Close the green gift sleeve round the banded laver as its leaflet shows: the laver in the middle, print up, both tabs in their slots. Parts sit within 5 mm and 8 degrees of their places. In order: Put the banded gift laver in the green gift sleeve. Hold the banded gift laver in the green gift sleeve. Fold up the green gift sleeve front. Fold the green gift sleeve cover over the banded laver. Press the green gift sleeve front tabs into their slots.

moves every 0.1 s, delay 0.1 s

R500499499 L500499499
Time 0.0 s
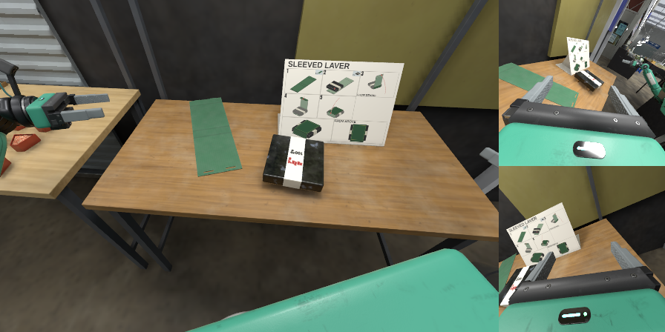C548 R638586335511525596597519484110e615617203 L405573372592511537539478410110e360609269

R500497499 L500497499
R500493499e500493501 L500492499e500493501
R500486499e500486500 L500486499e500486500
R500480498e500481500 L500480498e500481500
R500475498e502479502 L500476498e500479501
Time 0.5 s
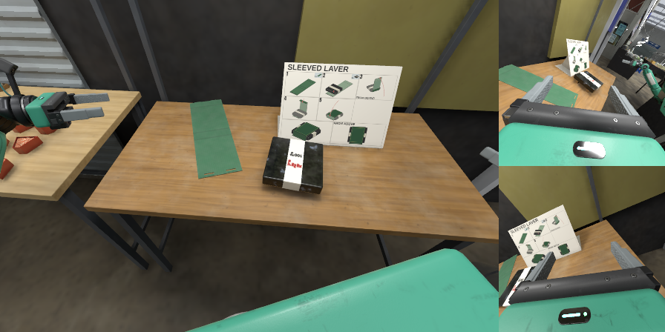C548 R638585335511525596597519484110e616618203 L405573372592511537539478410110e359610269

R500474499e503478502 L500473499e500477502
R500477500e502479502 L500476499e500478502
R500479499e500480501 L500479499e500480501
R500479499e500480500 L500479499e500480500
R500478499e500479500 L500478499e500479501
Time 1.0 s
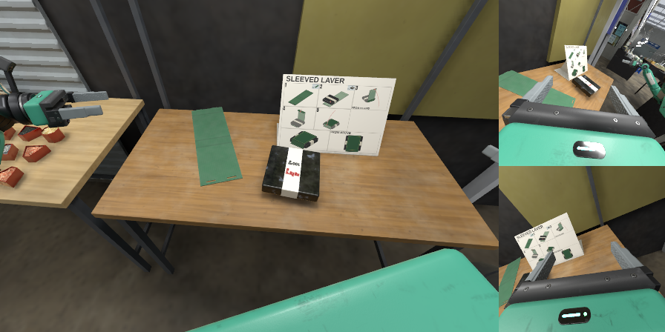C548 R638584335511525596597519484110e616618204 L405572371592511537539478410110e359610269

R500478499e500479500 L500478499e501479500
R500478498e500479500 L500478499e501479500
R500479498e500479500 L500479498e500479500
R500479499e500480501 L500479498e500479500
R500478499e500479501 L499478499e501479501
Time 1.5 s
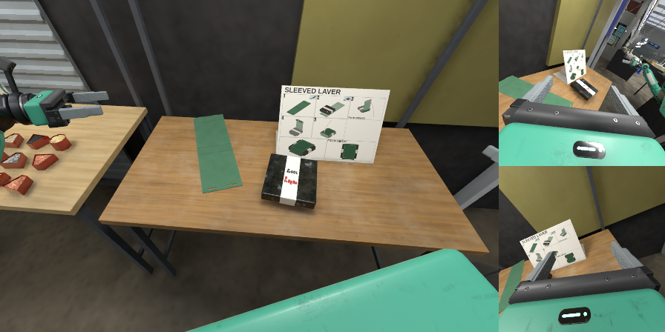C548 R638584335511525596597519484110e616618203 L405572371592511537539478410110e359610269

R500477499e500478501 L500477499e501478501
R500480499e499479499 L500480499e501479500
R500486499e497482499 L500486499e501483499
R500492498e498490499 L500492499e501490499
Re500497500
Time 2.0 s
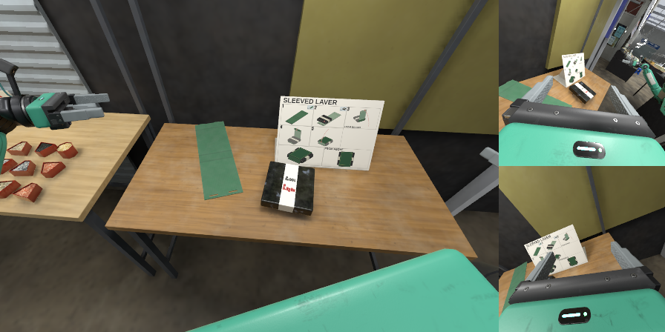C548 R638586335511525596597519484110e615618203 L405574372592511537539478410110e360610269

R500499499
hold
L500498498
hold
hold
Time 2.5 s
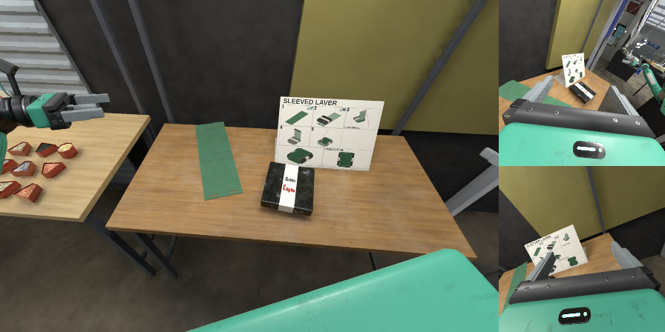C548 R638586335511525596597519484110e615618203 L405573371592511537539478410110e360609269

L500501500501499501500
L499504502502498502500
L499508505503497503500
L499511507504495504500e504506500
L498514509505494506500e506509499
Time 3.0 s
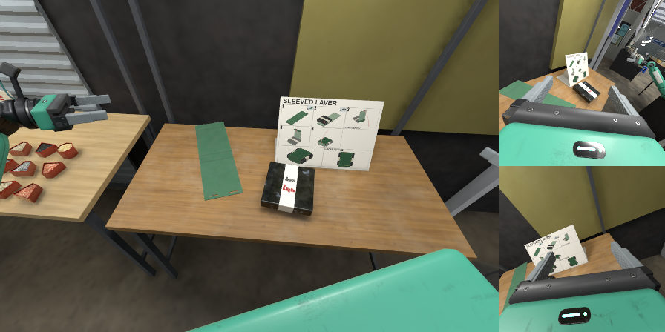C548 R638586335511525596597519484110e615618203 L405575373591513540542482411110e360610268

L497516510506493508500e506509498
L496519512507492509500e506510497
L494521513508490511500e507512496
L491523514510489513500e508514495
L489525514511489514500e509514494
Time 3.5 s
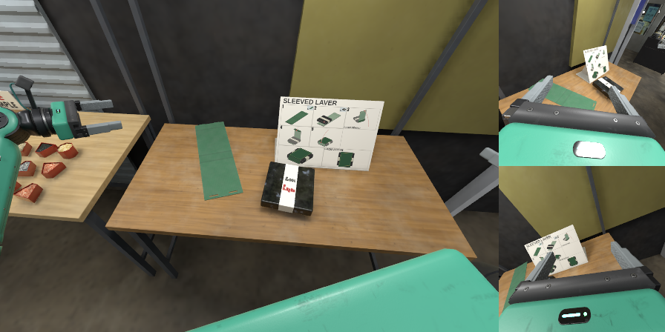C548 R638586335511525596597519484110e615618203 L403585379581521554555499417110e363615267

L487525515511488516500e510515494
L485525514512487518500e511516493
L482526513513487520500e512518491
L479524511514487522500e512518490
L476523509514486524500e513519488
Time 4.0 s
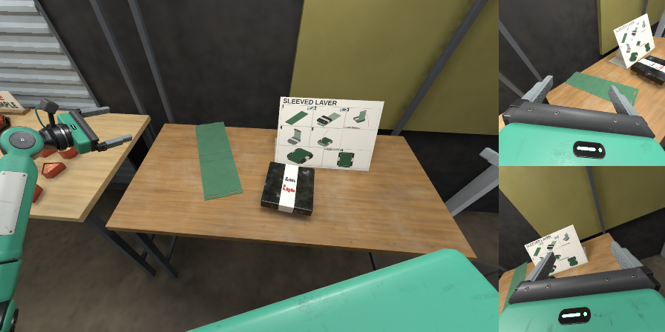C548 R638586335511525596597519484110e615617203 L394601388556529578566540437110e368624263

L473521507515486526500e515520487
L471518503515486529500e516520486
L470515499514486531500e517520485
L470512495513486533500e518519484
L470508491513486535500e518519482
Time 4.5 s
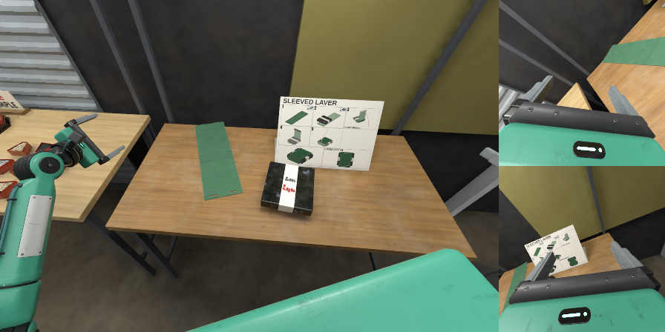C548 R638586335511525596597519484110e615617203 L381611391523526594549580466110e376634255

L471505486512486536500e519519481
L473502481511486538500e521519480
L476499477509487539500e522518479
L480496474507487540500e522517478
L484494471506487542500
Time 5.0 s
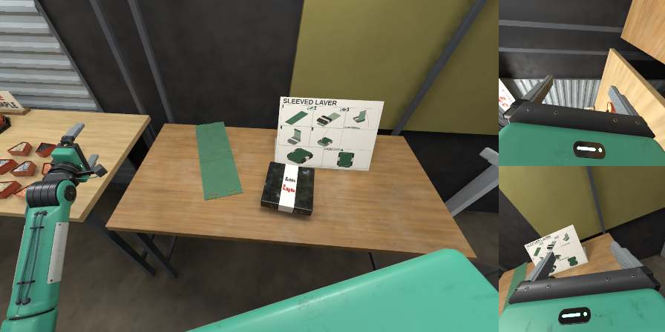C548 R638586335511525596597519484110e615618203 L365613382483505598481598492110e386644244

L489493469505487543500
L494492467503488543500
L499492467501489543500
L504494467500489543500
L508496468498490543500
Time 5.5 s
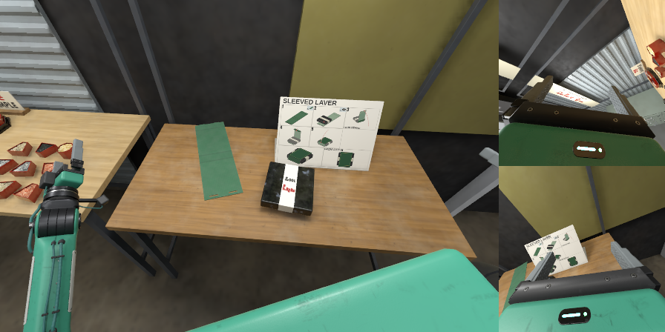C548 R638586336511525596597519484110e615618203 L361610365469479593418555485110e397652231

L512498469497490542500
L515501470495491541500
L518504472494492541500
L519507475493493540500e520503476
L519511477492494538500e523503478
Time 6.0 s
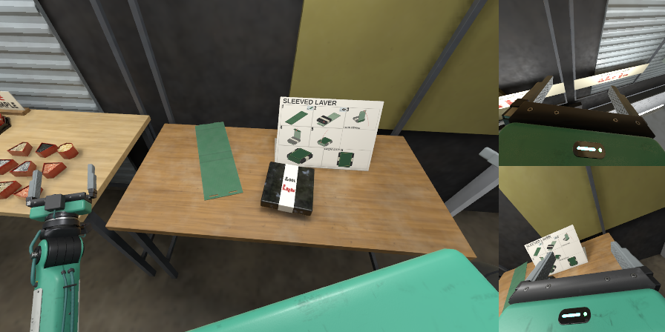C548 R638586336511525596597519484110e615618204 L369611350477465591407479469110e407655216

L519514479491495536500e521502479
L518517480490496534500e519501479
L517518481490497532500e517500480
L515520483490497530500e516499481
L513521484490498528500e515498483
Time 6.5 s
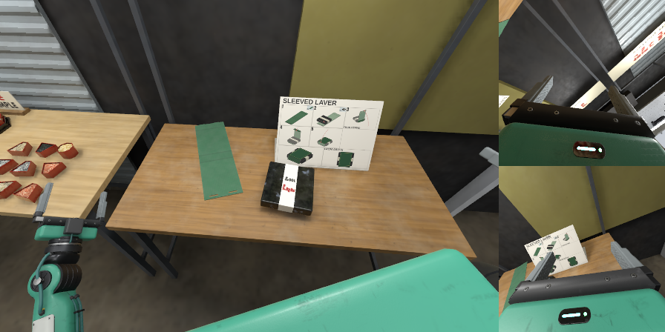C548 R638586336511525596597519484110e615617204 L379619339491472596443423472110e418655204

L511521485489499525500e514497484
L509520486490499522500e512497485
R499499499 L507519487491499520500e510498487
L506519488491500518500e509498488
L504516489492500515500e507498490
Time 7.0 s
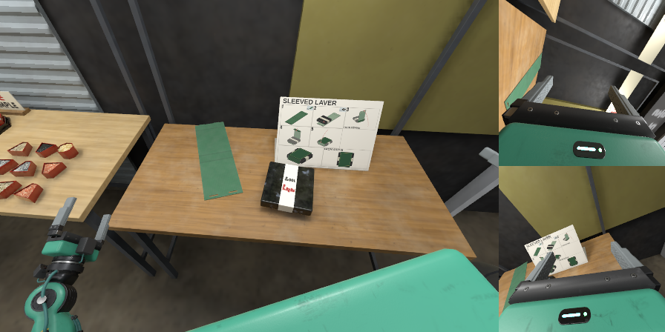C548 R638586336511525596597519484110e615618204 L384631332498488599483402488110e425654196

L503513490494500512500e506497492
L502511492495500509500e505498494
L501509494496500507500e504498496
L500506496497500505500e502499497
Le500500499
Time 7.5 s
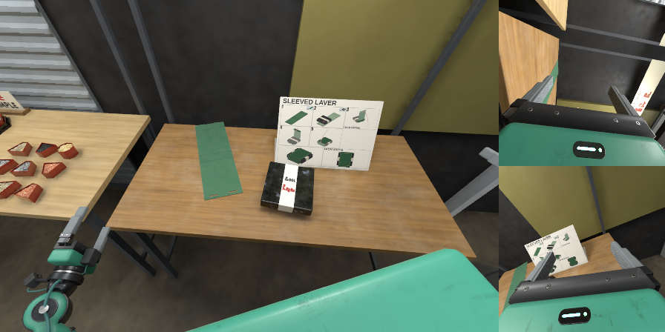C548 R638586336511525596597519484110e615618204 L386637328499498600502400498110e428653192

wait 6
L499500499
hold
hold
hold
R498499500
R495498503501498500500
R488497508503495500500
